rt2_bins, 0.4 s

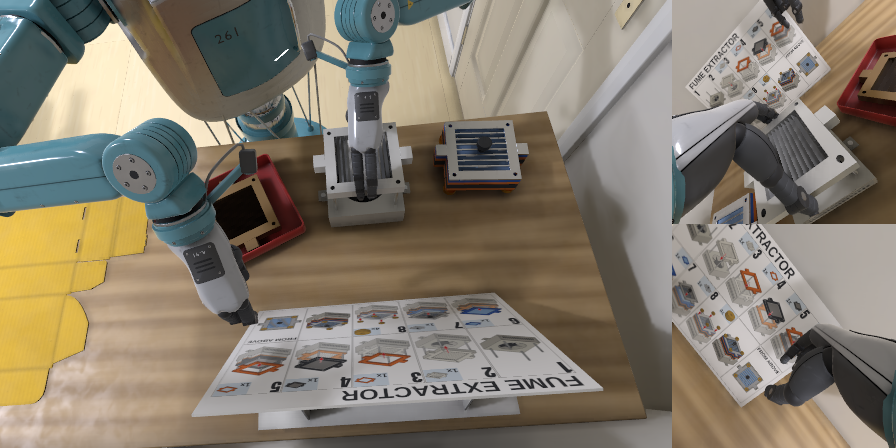R 597 -248 193, 0 -1 -100, 96 -30 0, 26, tips 15 18 124, 15 75 125, 7 44 74. L 484 21 125, -1 -4 -100, -86 51 -1, 96, tips 15 23 117, 22 -116 118, 4 -116 120. Base. Camera 778 -172 705, -35 14 -92, 56 82 -9

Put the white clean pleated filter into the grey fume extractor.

0 128 128 128 128 128 128 187 128 128 128 128 128 128 128 128 128 129 127 127 128 128 128 0 128 128 128 128 128 128 128 128 128 128 128 128
